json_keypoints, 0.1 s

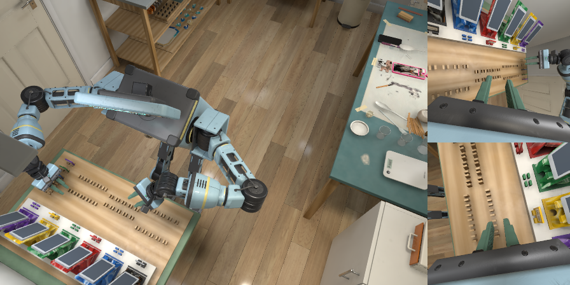R 511 -260 118, 1 43 -90, 100 0 1, 22. L 442 110 247, 33 -64 -69, -29 -77 57, 30. Base. Camera 689 594 1417, -46 -24 -86, -44 90 -1
{"right": {"points": [510.4, -310.8, 226.7, 490.2, -259.7, 118.0, 532.0, -259.7, 118.2]}, "left": {"points": [401.8, 186.9, 330.4, 434.5, 90.7, 261.7, 449.1, 129.5, 232.9]}, "base": [0.0, 0.0, 0.000]}

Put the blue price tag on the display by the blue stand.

{"right": {"points": [489.7, -358.3, 228.6, 469.0, -307.0, 120.1, 510.9, -307.0, 120.2]}, "left": {"points": [401.5, 186.7, 330.2, 434.3, 90.5, 261.6, 448.9, 129.3, 232.8]}}
